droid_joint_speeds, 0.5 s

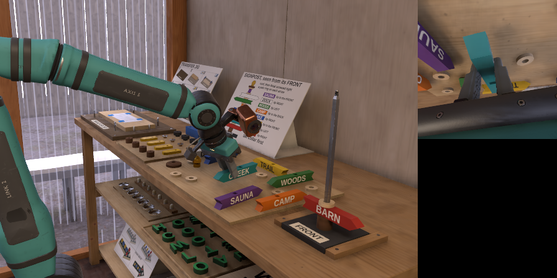R joints 17 -18 128 16 43 -31, 544 -106 879, 50 4 -87, -8 100 0, 21. Camera -241 -982 1288, 61 75 -26, 78 -62 1

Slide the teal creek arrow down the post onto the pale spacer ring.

[-0.03, -0.02, -0.38, -0.59, 0.31, 1.16, 1.00]
